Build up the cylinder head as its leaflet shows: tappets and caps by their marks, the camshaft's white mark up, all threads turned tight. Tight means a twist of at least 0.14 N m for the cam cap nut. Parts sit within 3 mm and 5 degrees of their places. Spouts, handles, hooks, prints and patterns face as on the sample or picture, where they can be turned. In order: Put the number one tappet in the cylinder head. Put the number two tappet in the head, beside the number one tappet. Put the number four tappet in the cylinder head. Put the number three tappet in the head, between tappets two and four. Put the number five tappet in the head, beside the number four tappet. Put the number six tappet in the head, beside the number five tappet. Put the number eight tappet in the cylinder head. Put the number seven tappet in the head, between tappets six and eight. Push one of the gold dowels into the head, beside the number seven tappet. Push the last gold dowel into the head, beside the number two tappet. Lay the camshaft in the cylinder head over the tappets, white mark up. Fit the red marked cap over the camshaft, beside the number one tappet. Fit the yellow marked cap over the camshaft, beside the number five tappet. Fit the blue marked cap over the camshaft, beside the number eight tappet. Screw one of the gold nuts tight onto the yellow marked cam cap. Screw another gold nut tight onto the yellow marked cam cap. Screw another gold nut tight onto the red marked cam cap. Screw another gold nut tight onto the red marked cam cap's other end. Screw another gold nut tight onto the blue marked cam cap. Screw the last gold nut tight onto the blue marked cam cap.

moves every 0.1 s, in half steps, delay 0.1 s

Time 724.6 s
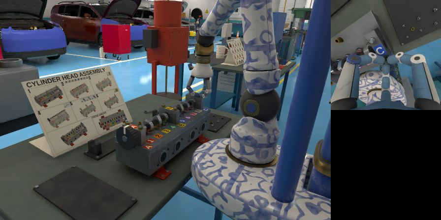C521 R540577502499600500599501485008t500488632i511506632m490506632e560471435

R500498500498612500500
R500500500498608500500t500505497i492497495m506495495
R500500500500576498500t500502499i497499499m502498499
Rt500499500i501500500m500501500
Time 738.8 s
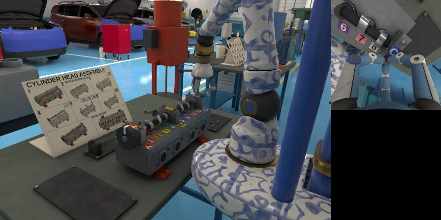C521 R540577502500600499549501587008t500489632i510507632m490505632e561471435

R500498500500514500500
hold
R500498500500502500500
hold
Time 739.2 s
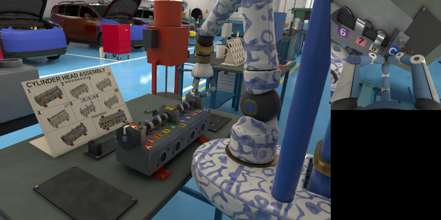C521 R540577502500600499557501582008t500489632i510507632m490505632e560471435

R500498500500502500500
R500498500500510500500i475481470m529488469
R500498500500520500500
R500498500500524500500
R500498500500522500500
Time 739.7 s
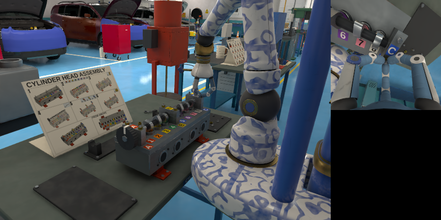C521 R540577502500600499564501577008t500489632i510507632m490505632e560471435

R500498500500514500500
hold
R500498500500502500500
hold
R500498500500504500500
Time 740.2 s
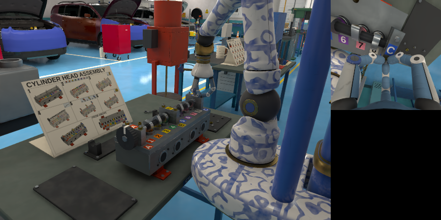C521 R540577502500600500570501572008t500489632i510507632m490505632e560471435

R500500500500512500500
R500500500500520500500
R500498500500524500500
R500498500500522500500
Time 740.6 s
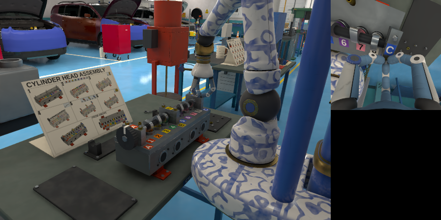C521 R540577502500600500576501565008t500489632i511506632m490506632e560471435

R500500500500514500500
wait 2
R498498500t500517486i478485478m523489478
R498496500t500506496i491494494m509496494
R500494500500502500500t500499500i500500501m499500500
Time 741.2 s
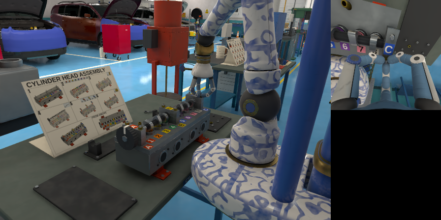C521 R540577502500600500581501559008t500488633i511506633m490506633e560471435

R500490500i500500499m500500499
R500486500t500499500i501501500m499500500
R500486500t500498500i502501500m498501500
R500490500t500494500i505503500m495503500
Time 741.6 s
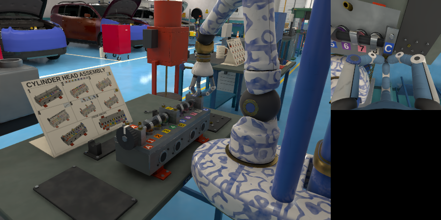C521 R540575502499600500581501558009t500488633i511506633m490506632e561471434

Rt500493500i505503500m493504500
hold
hold
R505490508500494500500i501501500
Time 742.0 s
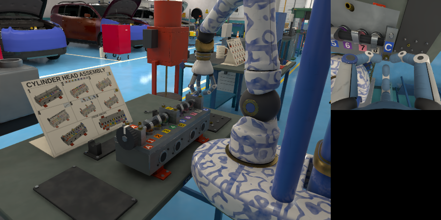C521 R540574502499600500581501558022t500481633i516509633m484509633e561471434

R512482515500484500500
R519488522500472500500
R523500526500458500500
R528510533500446500500
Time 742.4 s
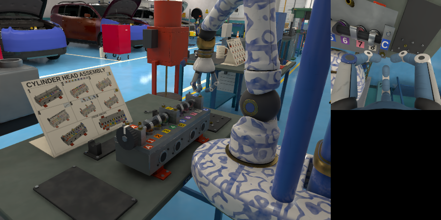C521 R542571504499600500574501567024t500480633i517510633m483510633e562471434

R530514537500440500500
R532518539500436498500
R532520537500434498500
R530522537500434500500
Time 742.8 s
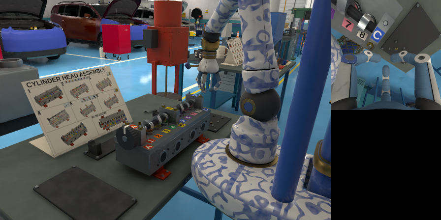C521 R548574512500600499540501592024t500480633i517510633m483510633e559472441

R528526535502434500500
R528530533502434500500
R525536529500434500500
R521540526500434500500
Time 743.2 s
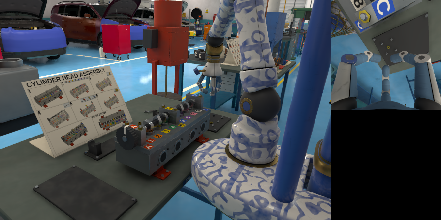C521 R554580519500600500492500600024t500480633i517510633m483510633e559475449

R517544522502434500500
R514546517502434500500
R511548513500434500500
R509550511500434500500
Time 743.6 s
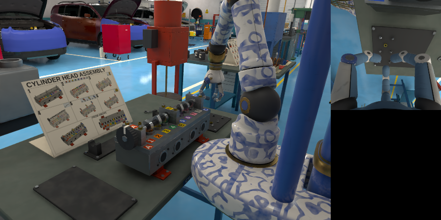C521 R558589524500600500447500585024t500480633i517510633m483510633e560479457

R507552507500434500500
R504552504500434500500
R502552502502434500500
R500546500502440500500
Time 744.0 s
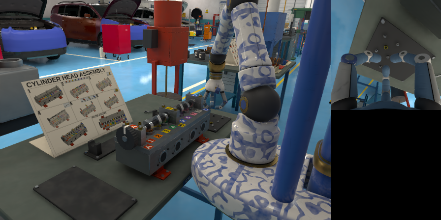C521 R560600526500600499413500550024t500480633i517510633m483510633e562483465

R500540500500448500500
R500536500500460500500
R500530500500472500500
R500516500500486500500
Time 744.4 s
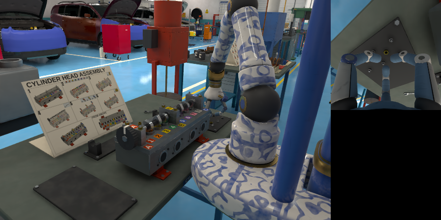C521 R560610526500600500401500513024t500480633i517510633m483510633e564487470

hold
hold
R500502500500486500500t500502500i499499500m502499500
R500504500500472500500t500503499i497498498m503498498
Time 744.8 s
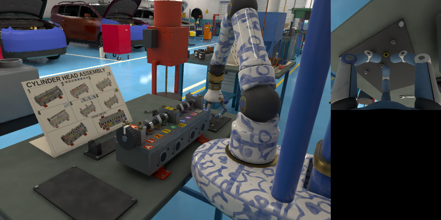C521 R560612526500600500400500507024t500480633i517510633m483510633e564488472

R500504500500462500500t500502500i499499500m502499500
R500504500500454500500
R500506500500448500500
R500506500500444500500
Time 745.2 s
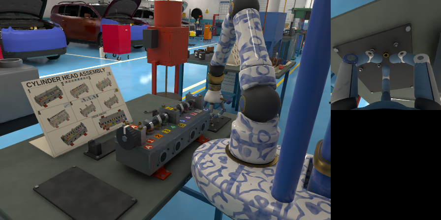C521 R560613526500600500402500480020t500482632i516509632m485509632e567488472

R500506500500442502500
R500506500500442502500
R502506500500444500500
R500506500500450500500
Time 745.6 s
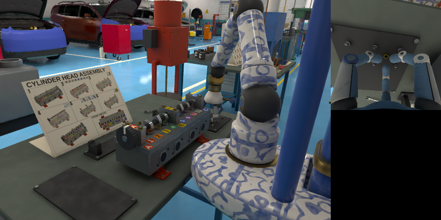C521 R560614526499600500419499441020t500482633i516509633m485509633e571489474

R500506500500456500500
R500506500500466500500
R500518500500480500500
R500528500500490500500t500502500i497499500m502498500
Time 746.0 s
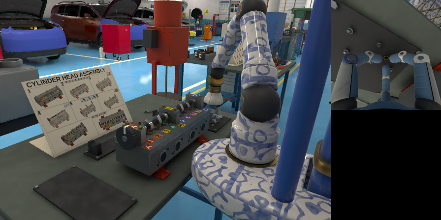C521 R560616526499600500442499418020t500482633i516509633m485509633e574490475

R500522500t500504500i495498500m504497500
R500510500t500504500i495498500m504497500
Rt500504500i496497500m504498500
Rt500504500i496497500m504498500
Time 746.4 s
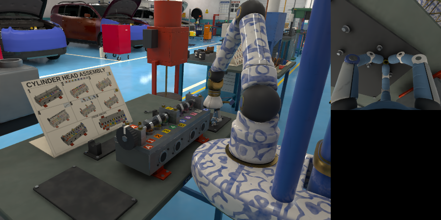C521 R560620526499600500446499416013t500486632i512507633m488507633e574493477

Rt500500499i499499499m502499499
Rt500502498i496498497m504498497
Rt500504496i493496494m507496494
hold
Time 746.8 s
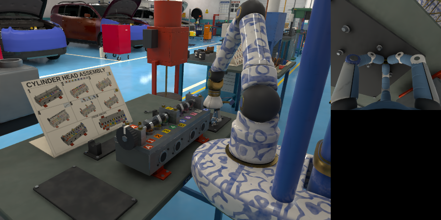C521 R560620526499600500446499416010t500487632i511506632m489506632e574493477

R500498500i494497496m506497496
R500484500
R500466500500498500500t500503498
R500442500500488500500
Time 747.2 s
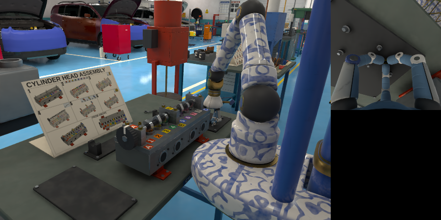C521 R560619526499600499446499416009t500487631i510506631m490506631e574492477

R500424500500476500500
R496408498500466500500
R487400493500462500500
R472402485500460500500
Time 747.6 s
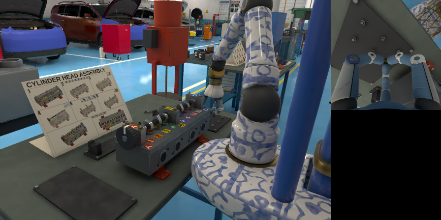C521 R559603526499600500460500409009t500487631i510506631m490506631e576485468

R457410477498460500500
R442420468498462498500
R432430463498462500500
R425436462498460500500
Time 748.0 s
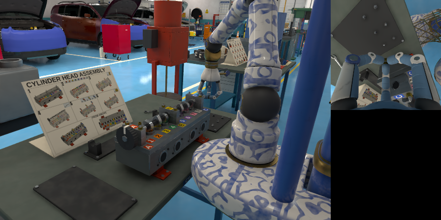C521 R551584521499600500488500401009t500487631i510506631m490506631e574477456

R425442462498462500500
R429452462498466500500m505496496
R438464467498470500500
R455486477500478500500
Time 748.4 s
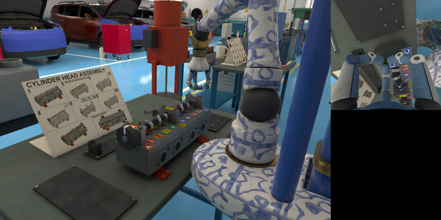C521 R535571513500600500515500401009t500487631i510506631m490506631e570474447

R470506487500484502500
R487510493
hold
hold
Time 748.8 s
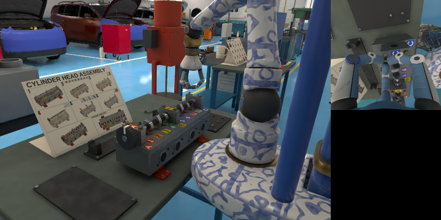C521 R528571509499600500528500404009t500487631i510506631m490505631e568473446

hold
R500508500498494500500
R500516500498488500500
R500518500500484500500
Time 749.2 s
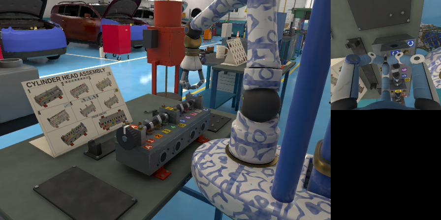C521 R528571509499600499529499404009t500487631i510506631m490505631e568474447

R500516500502484500500
R500514500
R500510500
R500506500500500500500
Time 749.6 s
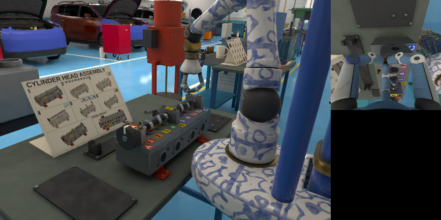C521 R528575509499600499538500408009t500487631i510506631m490505631e569474449

hold
hold
R500502500500546500500t500505497i492496494m508495494
R500502500500592500500t500506497i491496494
